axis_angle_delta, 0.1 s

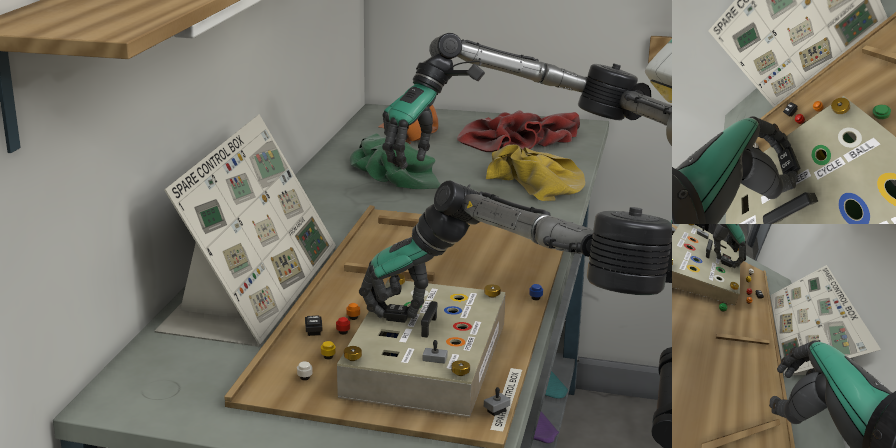R 662 -198 185, 0 -1 -100, 54 84 -1, 37, tips 15 21 124, 23 72 125, 6 73 125, -10 40 66, -21 39 60. L 570 249 92, -1 -1 -100, -100 -1 1, 34, tips 15 -23 124, 24 -71 125, 7 -71 125, -10 -43 56, -22 -42 51. Base. Camera 162 1782 898, 29 -88 -38, -95 -31 -2

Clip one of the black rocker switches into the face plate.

right rotation: 0.45 -0.89 0.01 0.1; gripper: 3.7; thumb: 0.0 0.0 0.0; index: 0.0 0.0 0.0; middle: 0.0 0.1 0.0; ring: 0.0 0.0 0.0; little: 0.0 0.0 -0.1
left position: -0.1 0.0 -0.2; rotation: -0.43 -0.90 0.06 0.1; gripper: 1.9; thumb: 0.1 -1.1 -0.3; index: -0.1 0.5 -0.1; middle: 0.0 0.5 -0.2; ring: 0.0 0.0 0.0; little: 0.0 0.0 0.0
base: 0.0 0.0 0.0
